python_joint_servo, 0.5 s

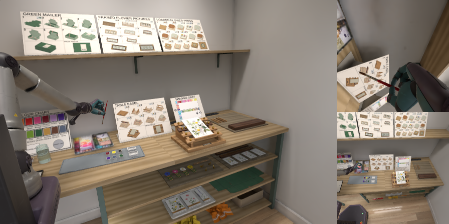R joints -3 33 -34 105 -157 28 127, 602 -330 274, 20 -83 -52, 94 1 35, 0, tips 18 36 107, 19 53 108, 6 44 67, -10 41 61, -21 40 55. Torso joints 690. Base. Camera -597 -272 580, 89 -36 -27, -38 -92 -4
arm.servo_j([-0.060, 0.570, -0.599, 1.826, -2.733, 0.493, 2.218])
arm.gripper.move(0.000)
arm.move_thumb(0.018, 0.036, 0.107)
arm.move_index(0.019, 0.053, 0.108)
arm.move_middle(0.006, 0.044, 0.067)
arm.move_ring(-0.010, 0.041, 0.061)
arm.move_little(-0.021, 0.040, 0.055)
torso.move(0.690)
base.move(0.000, 0.000, 0.000)

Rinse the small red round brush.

arm.servo_j([-0.045, 0.205, -0.592, 1.908, -2.690, 0.077, 2.111])
arm.move_thumb(0.018, 0.038, 0.106)
arm.move_index(0.019, 0.049, 0.106)
arm.move_middle(0.006, 0.044, 0.068)
